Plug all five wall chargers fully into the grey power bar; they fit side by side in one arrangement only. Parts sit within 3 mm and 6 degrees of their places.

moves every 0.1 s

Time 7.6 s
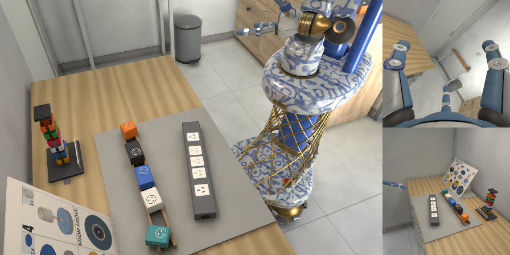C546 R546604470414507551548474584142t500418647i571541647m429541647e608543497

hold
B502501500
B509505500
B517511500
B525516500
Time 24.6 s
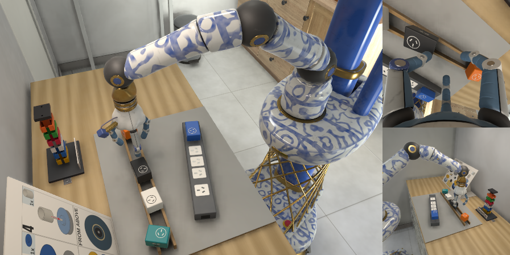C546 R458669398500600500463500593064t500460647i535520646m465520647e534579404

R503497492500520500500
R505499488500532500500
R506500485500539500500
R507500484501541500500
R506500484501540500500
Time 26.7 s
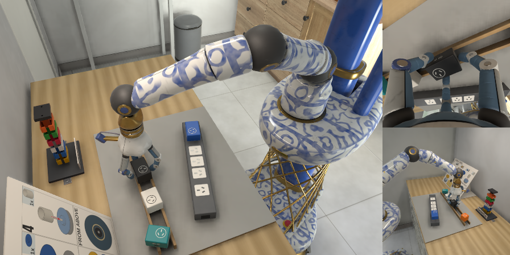C546 R463679384500600500554500584055t500464647i530518647m469518647e538586392

R500500500t500501500i498499500m501500500
Rt500505499i492496498m507496498
Rt500511497i486492495m514492495
Rt500515495i481489492m519489492
Rt500513495i484491493m516491493
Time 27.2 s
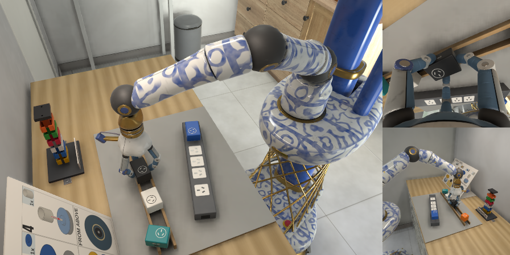C546 R463679384500600500554500584046t500468646i526515646m473516646e538586392

R500499500t500510496i487493495m513492495
R500495500t500509497i488493496m512493496
R500488500
R501475500500499500500t500510497i488493495m513492495
R503464499500495500500i487493495
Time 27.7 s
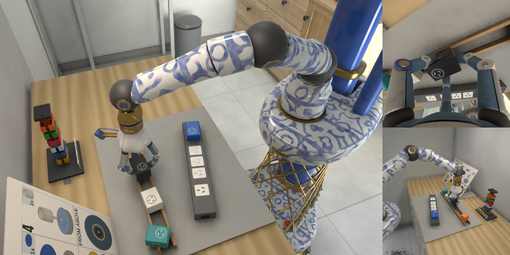C546 R463673384500600500554500584046t500468646i526515646m473516646e539583392

R508464496500486500500
R514471493500476499500
R519483490500467499500e515484502
R522493489500461500500
R523499488500459500500
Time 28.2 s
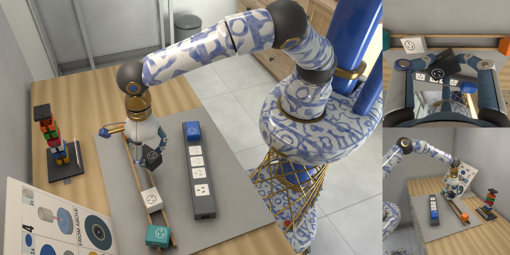C546 R471661380499600500506500600046t500468646i526515646m473516646e547573395

R523500489500459499500
R523500488500459499500
R523499488500459499500
R524499488500459499500
R523500488499458499500
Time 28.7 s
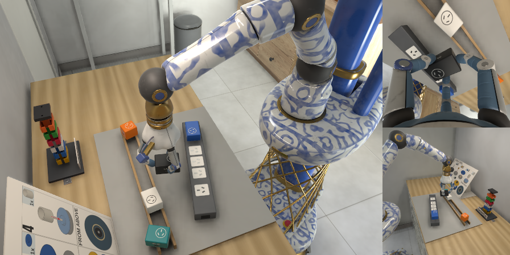C546 R484661373500600500433500575046t500468646i526515646m473516646e554565398

R523500488500458499500
R523499489500459499500
R523499488500459499500
R523499489500459500500
R523500488500459499500
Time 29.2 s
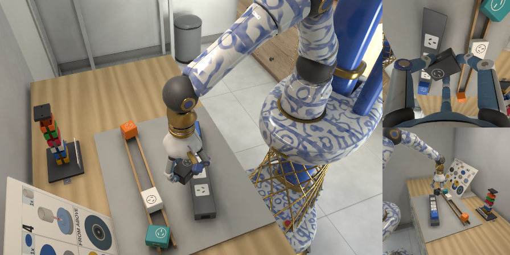C546 R497661367500600501400500504046t500468646i526515646m473516646e559560403

R523500488500459499500
R521503490500463499500
R518507491500468499500
R512509494500478500500
R507509497500489500500
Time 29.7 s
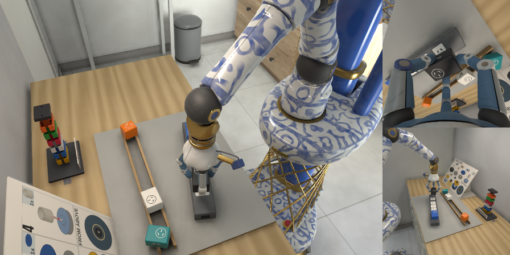C546 R507664362500600501418501443046t500468646i526515646m473516646e561558404

R503505499499496499500
hold
R499500500500500500500
hold
hold
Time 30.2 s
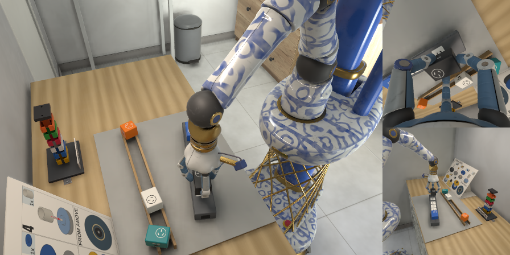C546 R508665361501600501420501440046t500468646i526515646m473516646e561558404

R502501500500500501500
R503503500
R502506500500500501500
R500509500
R500510500
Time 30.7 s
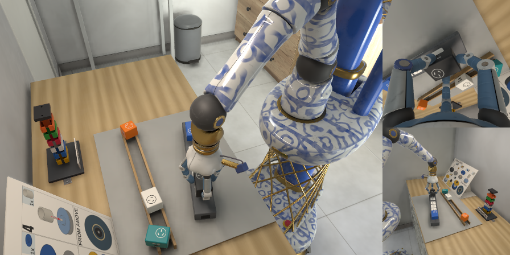C546 R509668361499600501420500440046t500468646i526515646m473516646e561559403

R500510500
R500508500
R500507500
R500506500
R500505500
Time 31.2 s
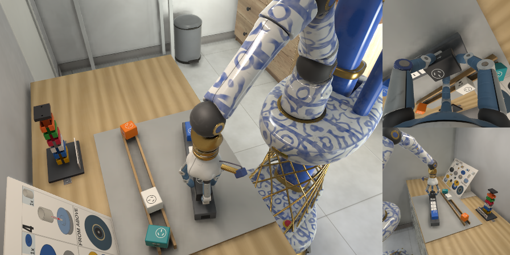C546 R509672361499600501420500440046t500468646i526515646m473515645e560560402

hold
Rt500512496i486492494m513491495
Rt500513496i485492494
Ri484492494m514490495
R500503501t500514496
R500499501
R500494501
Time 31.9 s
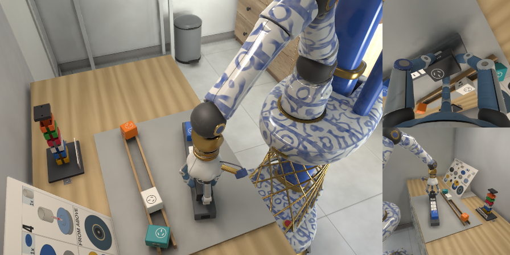C546 R509672361499600501420500440046t500468646i526514646m473515645e560560402

R500491501
R500489500t500512496i487492495m514490495
R499493500t500511496i488492495m513491495
Ri489492495
Rt500510497i489493496m512492496
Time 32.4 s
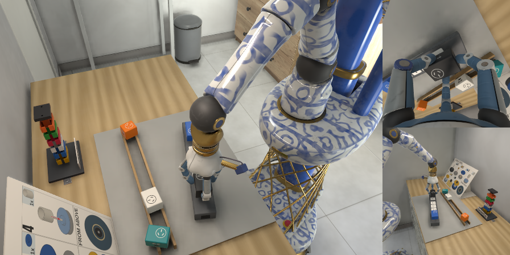C546 R509668361499600501420500440046t500468646i525514646m472515646e561559403

hold
R501500500
R501502500499500499500
R501504500499499499500
R501507500
R501509499i490493496
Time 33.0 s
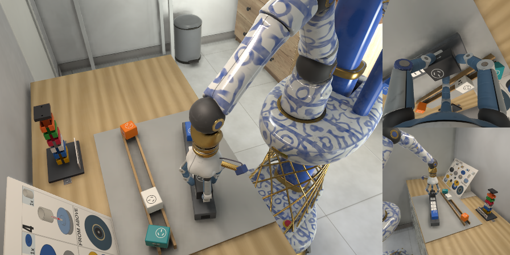C546 R509670361500600500421500439046t500468646i525515646m472515646e560559403

R500509500
R499507500
R500503500
R500501500
hold
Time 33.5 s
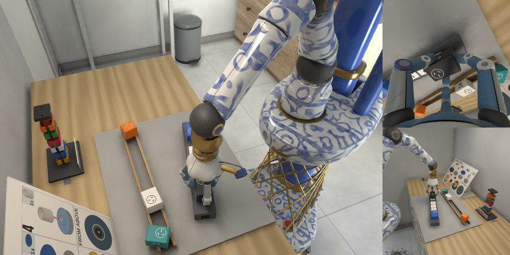C546 R509673361500600500421500439046t500468646i526514646m472515646e559560402

hold
Rt500505498i495497498m506496498
R500500500t500501500i499500500m501500500
Rt500499500i501500500m499500500
R500498500t500499500i501501500m499501500
R500493500t500498500i502501500m498501500
R500488500t500497500i502501500m498501500
R499484500t500493500i507504500m494503500
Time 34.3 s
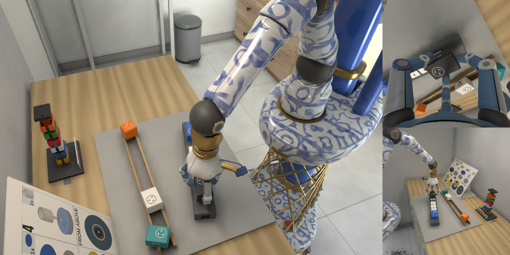C546 R509670361500600500421500439052t500465646i528516646m470517646e560559403

R496483500i507504500
R487489500m496503500
R479497499t500499500
R481503498
R487505499
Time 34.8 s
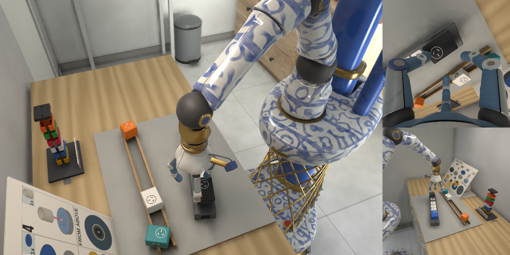C546 R502666360500600500421500439066t500459646i535520646m465520646e557561403

R493506500
R498507500
R500508499
R501510499
R501512499t500501501
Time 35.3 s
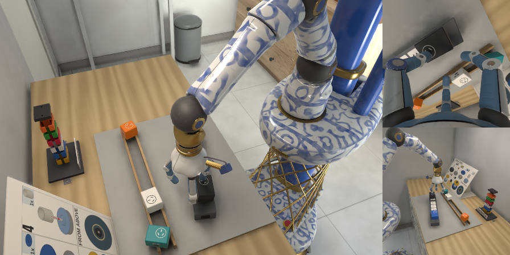C546 R500668361501600501421501439065t500459645i535520646m465520646e555563401

R501514498
R501515497t500499502
R501514498t500498502
hold
R501509499t500497502
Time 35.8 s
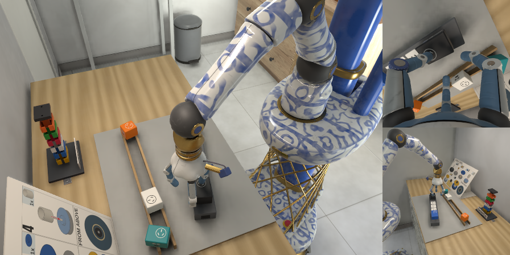C546 R500671361502600501421502439064t500461646i535520646m465520646e554564400

Rt500496502
Rt500495503
R501508499t500497502
R501503499m501500501
R500497498498501502500i499500500
R499491496498503502500
R495487493499506502500t500499500
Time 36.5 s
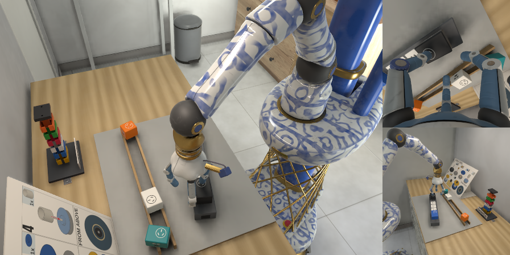C546 R500670360501600500420501440065t500459648i535520646m465520647e555563401

R487491482499515501500t500501499
R479498471500524500500
R472500465500530500500
R470501461500533501500
R471503462500531501500
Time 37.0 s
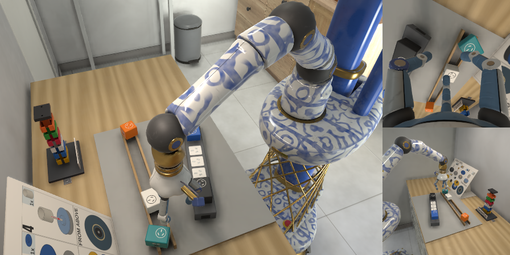C546 R488667344500600500402501483064t500460647i534520646m465520647e549576390

R475506467499527501500
R483509479499518501500
R492509489499510501500
R497506496
R499502499
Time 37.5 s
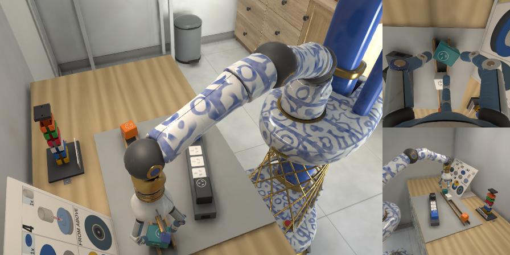C546 R481671333500600500401500513064t500460647i534520646m465520647e543591383

hold
R500500500500500500500
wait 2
R502501498
R504504497
R503510497
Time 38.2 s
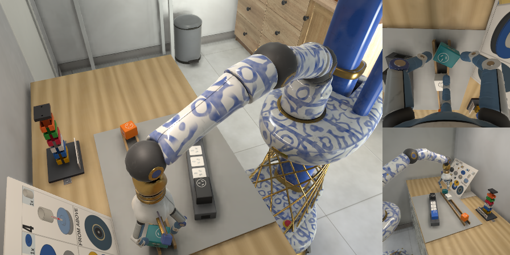C546 R481672333500600500401500513064t500460647i534520646m465520647e543591383

R501515499
R500517500
R500515500t500503500i498499500m503498499
R500511500t500505500i496498500m505497499
R500506500t500505500
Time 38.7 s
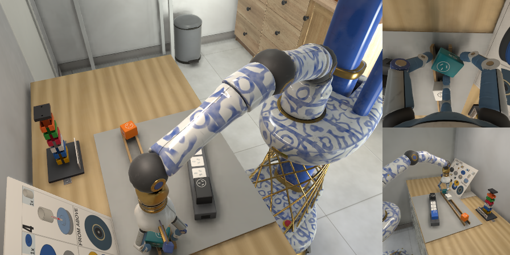C546 R481680332500600500401500513059t500463647i533519646m468519646e542594382

R500502500t500505500i496498500m504497500
Rt500505500i497498500m504498500
Ri497498500m503498500
Rt500502499m503498499
Rt500508497i489494496m511493496
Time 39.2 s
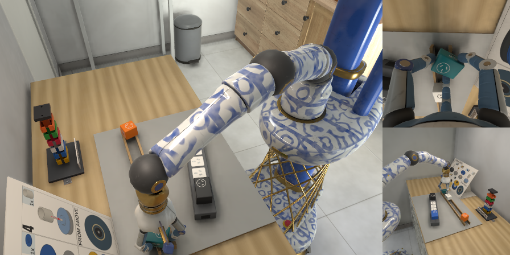C546 R481680332500600500401500513050t500468647i529517646m472517646e542594382

Rt500514495i482489493m518489493
R500499500t500514495
R500495500t500513496i484491494m517491494
R500488501t500512496m515492494
R501475502500499500500t500511497i486493495m514493495
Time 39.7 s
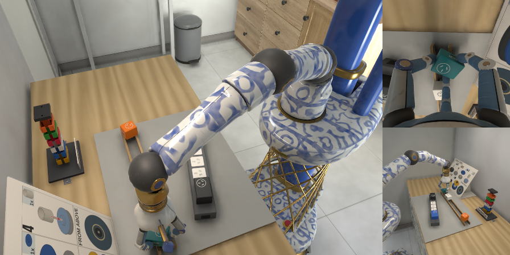C546 R481678332500600500401500513046t500470646i528516646m473515646e542593382

R502465504500496499500t500510497
R507463511500487499500i487493496m513493495
R512468521500477500500t500509497i488494496m512494496
R517479529500468500500e517461518
R519491535501461500500
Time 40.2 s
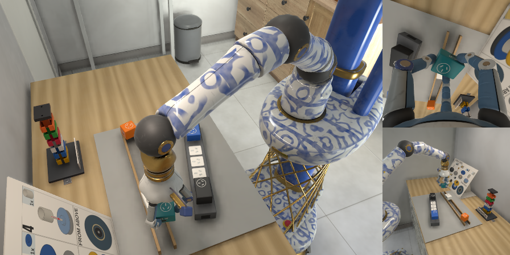C546 R486661341500600499402500479046t500470646i528516646m473515646e548577389

R520498537501459500500t500508497
R521499537500459499500i489494496m511495496
R521499538500459499500
R521500538501458499500
R521500537501458499500t500509498i487494496m513494496
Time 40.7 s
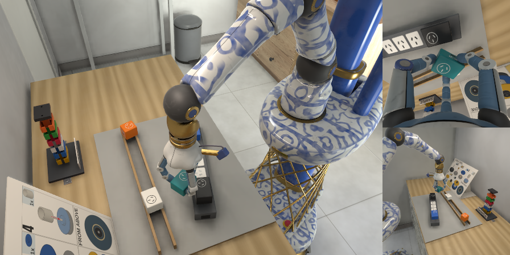C546 R498661362500600499446499416046t500470646i528516646m473515646e555560405

R520500536500459499500
R519505534500462499500
R517509529500468499500
R511511519501479499500t500507497i489494496m511494496
R506510510501488500500t500507498i490495497
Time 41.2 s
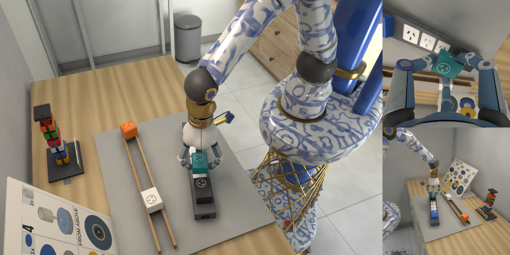C546 R507664378501600499507499400046t500470646i528516646m473516646e559553417

R502506504t500506498m510495497
hold
hold
hold
R499501501499500500500
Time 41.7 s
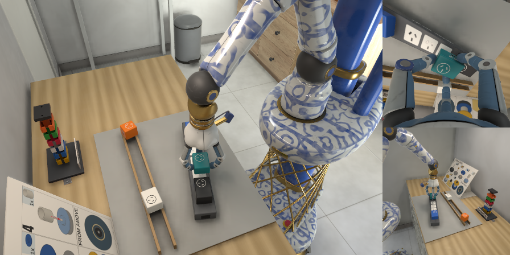C546 R507666379501600500511500401047t500470646i528516646m473516646e559553417

R497504502499499501500
R498507501
R500509501
R500510500
R500510500
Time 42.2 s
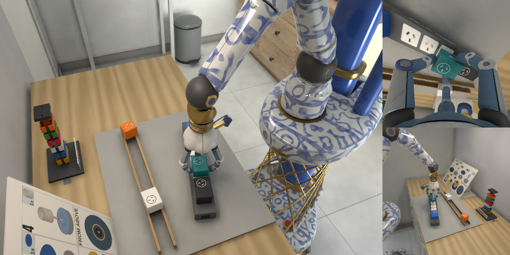C546 R507671380500600499512499401047t500470646i528516646m473516646e557555416

R500509500
R500507500
R500505500
R500504500
hold
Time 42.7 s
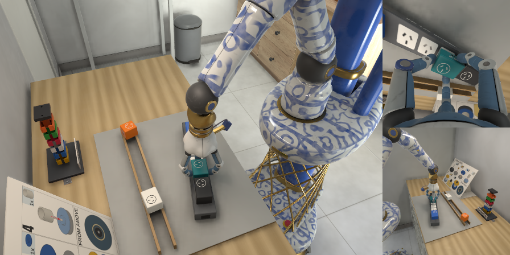C546 R507674380500600499512499401047t500470646i528516646m473515646e555556415

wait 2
Rt500503499i495498499m506498498
Rt500501500i499500500m501500500
R500499500t500499500i501500500m499500500
R500498500t500498500i501501500m499501500
R500494500t500498500i502501500m498501500
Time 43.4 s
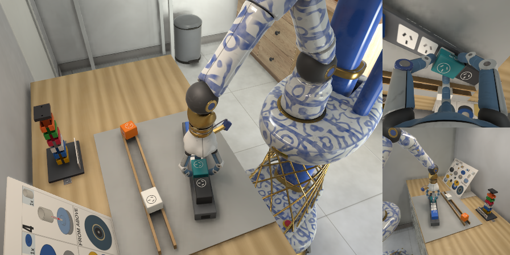C546 R507674380500600499512499401050t500468646i530517646m471516646e555556415

R499488500t500497500m498501500
R497484502t500492500i506503500m494504500
R492483504i506503500
R484490509i504502500
R478498512501500499500i501501500m498501500
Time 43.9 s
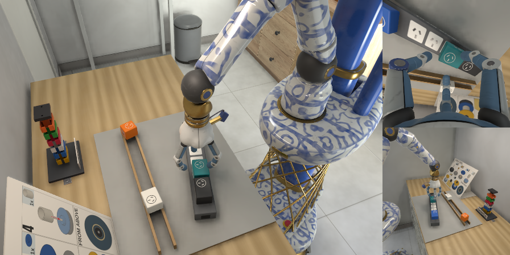C546 R503667382500600499512499401065t500460646i536520646m465520647e557554418

R481503510
R488505507
R494506504
R498507501
R500507500
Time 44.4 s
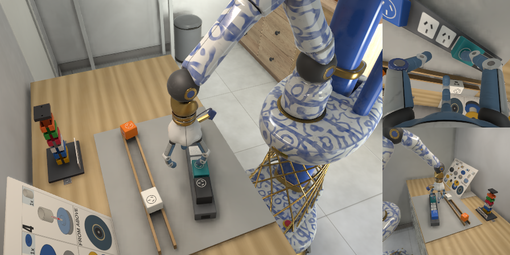C546 R497669385501600500512500401065t500459646i535520646m465520647e552557418

R501508500
R501509500
R501510499
R500511500i503502502
R500511500i505503503
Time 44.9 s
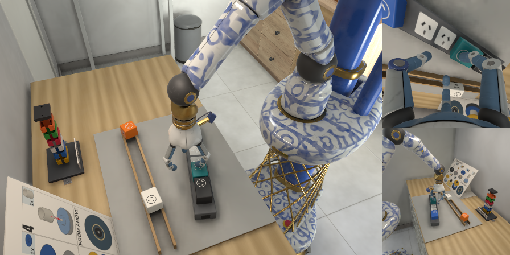C546 R497673385501600499512499401063t500459646i533519644m465520647e550558417

R500509500
R500508500i505503504
Ri505504504
Ri506504505
R500507500i503503503m501500500
R501502500t500501500i503503503
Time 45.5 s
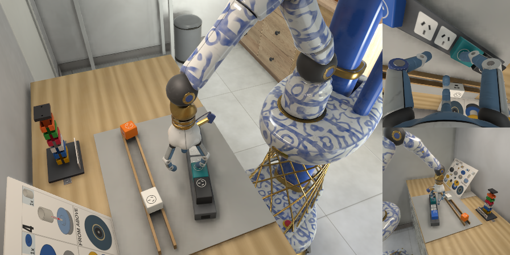C546 R497673385502600499512498401064t500459646i534519645m465520647e550558417

R500496499501501502500i503503503
R497488495501504502500i504503503
R492483488501508501500i501501501
R483488477501516501500i499499499
R475496468501523501500i498498498
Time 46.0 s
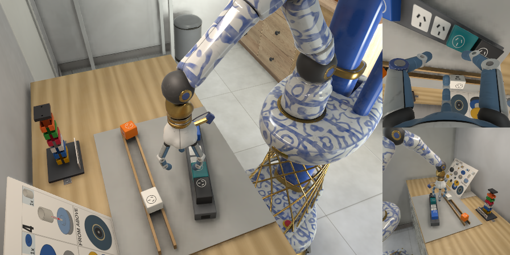C546 R493667380501600500498500400065t500460646i536521648m466520647e550559414

R471500462500526500500
R470501460500528500500
R471504462500527501500
R476507467500523501500
R484509478499515501500
